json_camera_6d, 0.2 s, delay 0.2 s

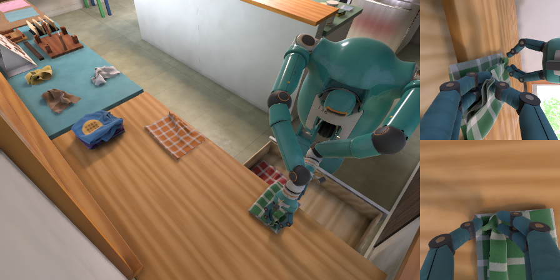R 253 321 979, -25 84 48, -70 -49 51, 23, tips 0 -20 146, 12 19 147, -12 19 147. L 352 238 1056, -52 84 -16, -49 -45 -74, 0, tips 0 4 142, 12 -7 145, -12 -6 144. Base. Camera 1761, 0 -67 -74
{"right": {"position": [0.253, 0.321, 0.979], "rotation": [-0.666, 0.210, -0.716, -0.705, -0.493, 0.510], "gripper": 0.023, "thumb": [0.000, -0.020, 0.146], "index": [0.012, 0.019, 0.147], "middle": [-0.012, 0.019, 0.147]}, "left": {"position": [0.352, 0.238, 1.056], "rotation": [0.697, 0.308, -0.648, -0.492, -0.452, -0.744], "gripper": 0.000, "thumb": [0.000, 0.004, 0.142], "index": [0.012, -0.007, 0.145], "middle": [-0.012, -0.006, 0.144]}, "base": [0.000, 0.000, 0.000]}

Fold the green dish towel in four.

{"right": {"position": [0.265, 0.327, 0.970], "rotation": [-0.677, 0.193, -0.710, -0.710, -0.423, 0.563], "gripper": 0.024, "thumb": [0.000, -0.021, 0.146], "index": [0.012, 0.020, 0.147], "middle": [-0.012, 0.020, 0.147]}, "left": {"position": [0.352, 0.238, 1.056], "rotation": [0.697, 0.308, -0.648, -0.492, -0.452, -0.744], "gripper": 0.000, "thumb": [0.000, -0.017, 0.129], "index": [0.012, 0.012, 0.136], "middle": [-0.012, 0.012, 0.135]}, "base": [0.000, 0.000, 0.000]}
